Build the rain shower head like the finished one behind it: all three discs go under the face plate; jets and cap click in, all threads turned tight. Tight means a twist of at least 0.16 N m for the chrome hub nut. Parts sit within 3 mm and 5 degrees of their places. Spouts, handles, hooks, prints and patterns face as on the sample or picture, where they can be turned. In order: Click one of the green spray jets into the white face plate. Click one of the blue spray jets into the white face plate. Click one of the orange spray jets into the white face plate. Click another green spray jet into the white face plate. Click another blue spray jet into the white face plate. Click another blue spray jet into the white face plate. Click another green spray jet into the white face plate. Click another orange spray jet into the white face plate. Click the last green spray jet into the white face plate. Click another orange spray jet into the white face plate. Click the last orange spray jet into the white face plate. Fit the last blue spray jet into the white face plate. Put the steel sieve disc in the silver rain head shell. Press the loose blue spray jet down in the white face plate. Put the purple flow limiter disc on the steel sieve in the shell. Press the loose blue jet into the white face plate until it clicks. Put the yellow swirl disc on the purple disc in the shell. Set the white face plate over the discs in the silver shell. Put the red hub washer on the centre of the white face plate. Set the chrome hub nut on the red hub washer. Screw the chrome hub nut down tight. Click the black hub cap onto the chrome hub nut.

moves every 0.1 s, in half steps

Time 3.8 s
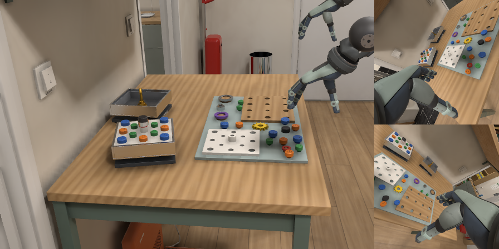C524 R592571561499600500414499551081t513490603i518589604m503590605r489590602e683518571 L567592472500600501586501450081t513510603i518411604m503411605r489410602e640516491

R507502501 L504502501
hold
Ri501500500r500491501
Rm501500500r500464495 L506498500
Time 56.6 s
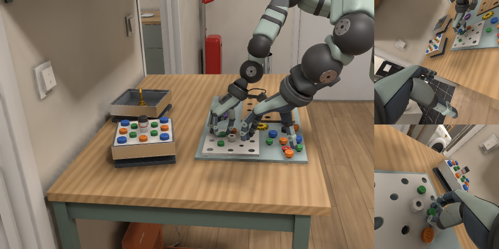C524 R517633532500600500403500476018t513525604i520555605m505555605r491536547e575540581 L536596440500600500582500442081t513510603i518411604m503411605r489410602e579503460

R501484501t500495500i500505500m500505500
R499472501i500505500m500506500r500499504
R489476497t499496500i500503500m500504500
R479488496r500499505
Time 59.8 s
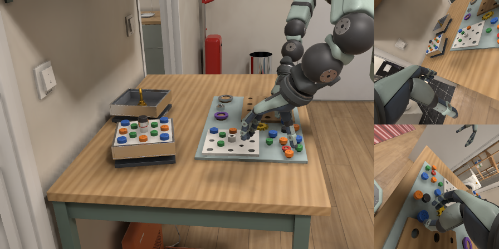C524 R568629552500600500447500415035t513515605i520563605m505563605r491534555e605534621 L536596441500600500582500442081t513510603i518411604m503411605r489410602e579503460

R510506504
hold
hold
R501500499
hold
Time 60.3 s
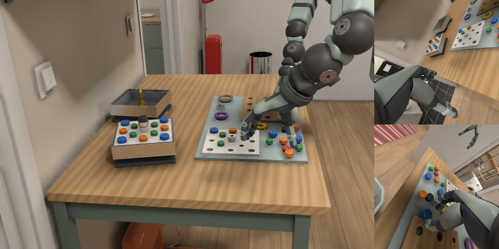C524 R569630553500600500448500414035t513515605i520563605m505563605r491534555e606535622 L536596441500600500582500442081t513510603i518411604m503411605r489410602e579503460

hold
hold
R500506497513500499500
R499512496523500497500
R500516497516500499500
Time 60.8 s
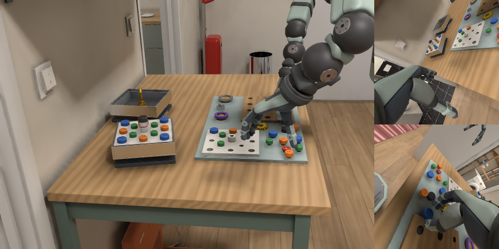C524 R569631553501600508449507415035t513515605i520563605m505563605r491534555e601532617 L536596441500600500582500442081t513510603i518411604m503411605r489410602e579503460

R501516499506500500500t500502500i500499500m500498500
R503512503t500506500i500495500m500495500
R503508503m500495500
Rt500505500i500495500m500495500
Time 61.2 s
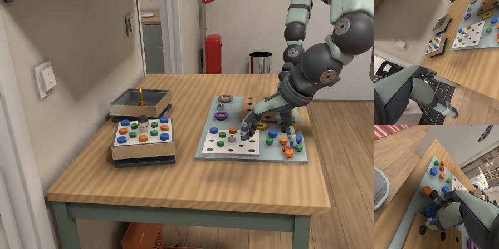C524 R569634553501599511449510415029t513519605i520560605m505560605r491534555e599534616 L536596440500600500582500442081t513510603i518411604m503411605r489410602e579503460

Rt500504500i500495500m500495500
Rt500504500m500495500
R501498501t500504499i499499500m500498499
R500490500t501509497i499498499m500497498r500500498
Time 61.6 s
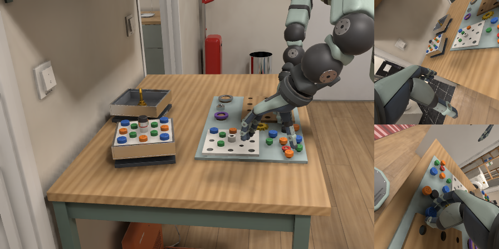C524 R569634553501599511449510415022t513521605i521556605m505556606r491534555e599534616 L536596440500600500582500442081t513510603i518411604m503411605r489410602e579503460

R497484497497500500500t501513496i499496498m500495497
R483480489494500500500i499495499r500500497
R466482480i499493499m500493498
R450484468496500501500r500500498
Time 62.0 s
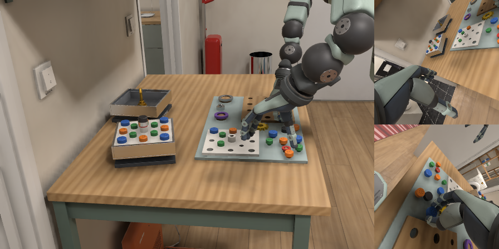C524 R566631551501600508449507415021t513523604i520557605m505556605r491534553e598532614 L536596441500600500582500442081t513510603i518411604m503411605r489410602e579503460

R439488462494500500500r500500498
R433488459493500501500
R433490459i499494498m500494498r500500498
R442494465496500501500
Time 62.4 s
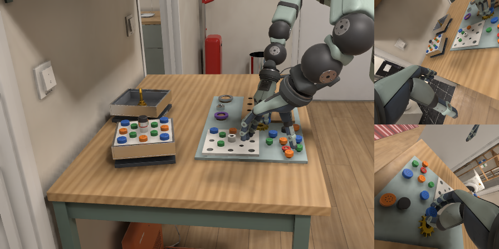C524 R550628542501600504449504414021t513523604i520556605m505556605r491534550e590532606 L536596440500600500582500442081t513510603i518411604m503411605r489410602e579503460

R450498468493500501500t500512497r500501498
R460502475
R473508484497500500500
R486510492r500501498
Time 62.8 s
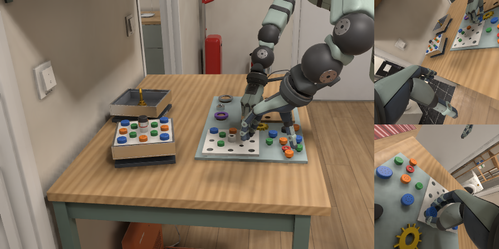C524 R541629536501600501449501414021t513523604i520556605m505556605r491535548e585534600 L536596440500600500582500442081t513510603i518411604m503411605r489410602e579503460

R497510497499500501500
R503508500
R503506503
hold
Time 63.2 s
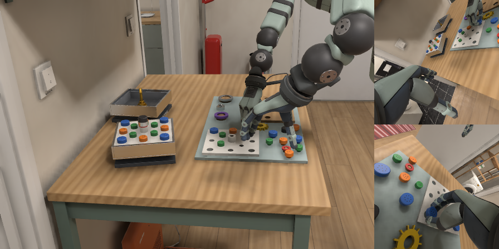C524 R540631536500600500449500414021t512523604i520556605m505556605r491536547e584536600 L536596440500600500582500442081t513510603i518411604m503411605r489410602e579503460

hold
hold
R501502501
R501504501
R500506500
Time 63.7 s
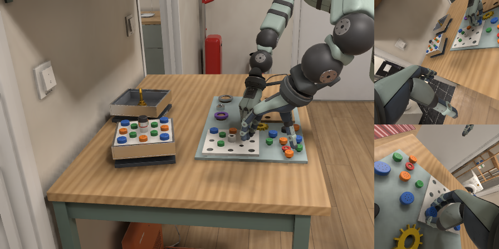C524 R540631536500600500449500414021t512523604i520556605m505556605r491536547e584537600 L536596440500600500582500442081t513510603i518411604m503411605r489410602e579503460

R500506500e497514503
R503508500
R504506501
R501504501
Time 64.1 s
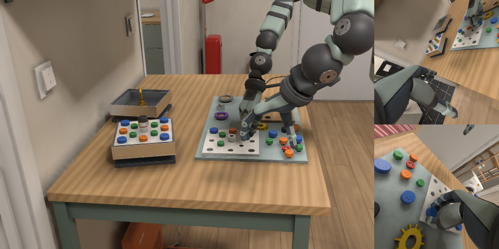C524 R540633536500600500449500414021t512523604i520556605m505556605r491536547e583539601 L536596440500600500582500442081t513510603i518411604m503411605r489410602e579504460

hold
R503500500
hold
Rt501509498i499496499m500495498
Rt500503500i500499500m500498500
